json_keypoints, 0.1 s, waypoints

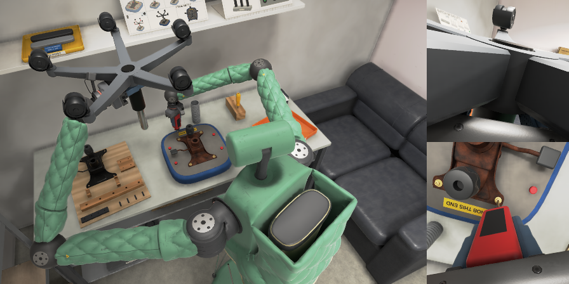R 849 -170 1004, 0 0 -100, -17 98 0, 42. L 530 152 1638, -4 -100 7, -100 4 0, 49. Base. Camera -294 517 2251, 51 -44 -74, -67 -74 -3
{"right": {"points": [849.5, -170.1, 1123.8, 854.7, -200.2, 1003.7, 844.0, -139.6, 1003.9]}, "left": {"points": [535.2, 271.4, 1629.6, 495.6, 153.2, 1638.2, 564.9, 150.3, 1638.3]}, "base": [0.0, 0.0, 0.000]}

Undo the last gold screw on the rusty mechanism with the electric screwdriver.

{"right": {"points": [850.0, -169.8, 1117.4, 853.6, -195.7, 997.5, 845.1, -144.7, 997.4]}, "left": {"points": [535.5, 270.8, 1634.1, 500.9, 152.5, 1642.7, 560.4, 150.0, 1642.6]}, "base": [-0.2, 0.2, 0.000]}
